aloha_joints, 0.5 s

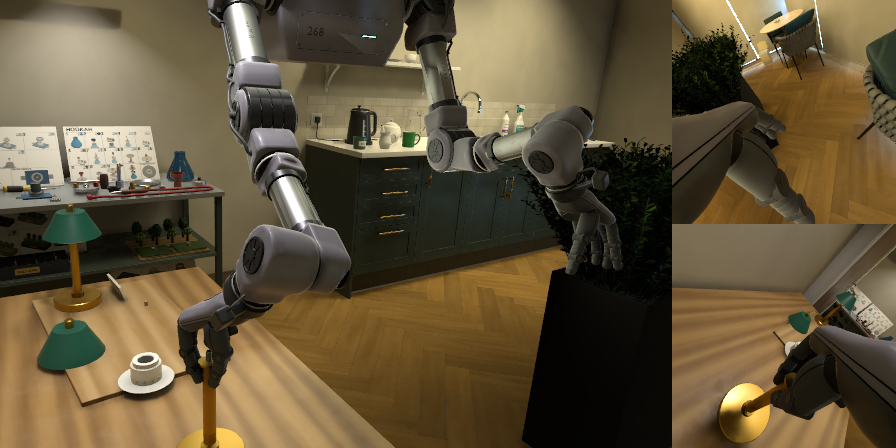R joints 39 2 25 -18 -99 149, 465 -373 905, -5 0 -100, -85 -53 4, 10, tips 15 33 124, 21 54 125, 5 61 126, -12 43 56, -28 40 51. L joints 19 2 92 146 101 -91, 535 281 1016, 19 -4 -98, 8 -100 5, 96, tips 15 12 123, 26 -105 124, 5 -106 125, -16 -106 122, -40 -102 103. Torso joints 660. Base. Camera 1093 -501 1303, -86 43 -27, 43 90 5
[0.327, 0.032, 1.597, 2.556, 1.762, -1.593, 1.00, 0.015, 0.012, 0.123, 0.026, -0.105, 0.124, 0.005, -0.106, 0.125, -0.016, -0.106, 0.122, -0.040, -0.102, 0.103, 0.687, 0.035, 0.442, -0.317, -1.727, 2.595, 0.10, 0.015, 0.033, 0.124, 0.021, 0.054, 0.125, 0.005, 0.061, 0.126, -0.012, 0.043, 0.056, -0.028, 0.040, 0.051, 0.660, 0.000, 0.000, 0.000]

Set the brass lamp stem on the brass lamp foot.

[0.327, 0.032, 1.597, 2.556, 1.762, -1.593, 1.00, 0.015, 0.012, 0.123, 0.026, -0.105, 0.124, 0.005, -0.106, 0.125, -0.016, -0.106, 0.122, -0.040, -0.102, 0.103, 0.687, 0.035, 0.441, -0.317, -1.727, 2.596, 0.26, 0.015, 0.026, 0.124, 0.022, 0.067, 0.125, 0.005, 0.066, 0.126, -0.012, 0.040, 0.062, -0.027, 0.037, 0.057, 0.660, 0.000, 0.000, 0.000]
